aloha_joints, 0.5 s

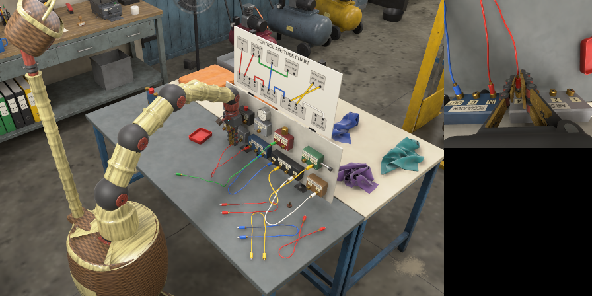R joints 0 39 22 59 -1 56 13, 790 -8 96, 6 -2 -100, 22 98 -1, 11. Torso joints 169. Base. Camera -584 -1046 1394, 61 50 -61, 62 -78 -2
[0.004, 0.678, 0.380, 1.031, -0.025, 0.983, 0.229, 0.09, 0.169, 0.000, 0.000, 0.000]

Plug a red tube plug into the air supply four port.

[0.009, 0.724, 0.354, 0.981, -0.021, 1.014, 0.221, 0.00, 0.169, 0.000, 0.000, 0.000]
